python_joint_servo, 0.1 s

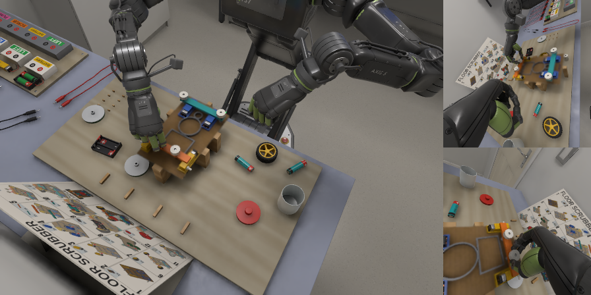R joints 74 21 -65 74 69 -67 1, 605 -30 962, -1 0 -100, 69 72 -1, 16, tips 14 31 124, 24 62 125, 7 63 125, -10 41 57, -22 41 52. L joints 78 62 -61 115 89 -73 7, 455 202 1045, -1 0 -100, -71 71 1, 0, tips 17 -40 106, 20 -52 107, 7 -44 68, -10 -41 60, -22 -40 55. Torso joints 411. Base. Camera 912 334 1639, -47 -26 -85, -51 86 2
right.servo_j([1.296, 0.360, -1.126, 1.287, 1.209, -1.177, 0.017])
right.gripper.move(0.016)
right.move_thumb(0.014, 0.031, 0.124)
right.move_index(0.024, 0.062, 0.125)
right.move_middle(0.007, 0.063, 0.125)
right.move_ring(-0.010, 0.041, 0.057)
right.move_little(-0.022, 0.041, 0.052)
left.servo_j([1.366, 1.080, -1.066, 2.001, 1.546, -1.268, 0.118])
left.gripper.move(0.000)
left.move_thumb(0.017, -0.040, 0.106)
left.move_index(0.020, -0.052, 0.107)
left.move_middle(0.007, -0.044, 0.068)
left.move_ring(-0.010, -0.041, 0.060)
left.move_little(-0.022, -0.040, 0.055)
torso.move(0.411)
base.move(0.000, 0.000, 0.000)

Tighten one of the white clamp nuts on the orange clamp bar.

right.servo_j([1.292, 0.368, -1.154, 1.376, 1.037, -1.202, 0.343])
right.gripper.move(0.001)
right.move_thumb(0.020, 0.067, 0.107)
right.move_index(0.021, 0.045, 0.118)
right.move_middle(0.005, 0.045, 0.116)
right.move_ring(-0.011, 0.042, 0.056)
right.move_little(-0.021, 0.042, 0.051)
left.move_thumb(0.018, -0.042, 0.105)
left.move_index(0.020, -0.050, 0.106)
left.move_ring(-0.010, -0.042, 0.060)
left.move_little(-0.021, -0.040, 0.054)
